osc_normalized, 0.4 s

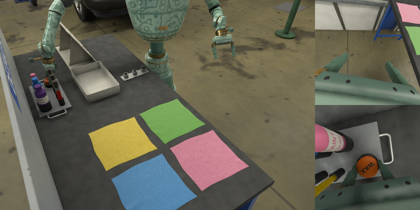R 209 -732 48, 8 -20 -98, -95 -31 -1, 57. L 382 328 158, 64 0 -77, 0 -100 0, 110. Base. Camera 1547 -421 885, -73 20 -65, 26 96 0

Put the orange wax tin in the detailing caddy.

[-0.001, 0.003, 0.000, 0.012, 0.003, -0.002, -0.30, 0.000, 0.000, 0.000, 0.000, 0.000, 0.000, -1.00, 0.000, 0.000, 0.000]
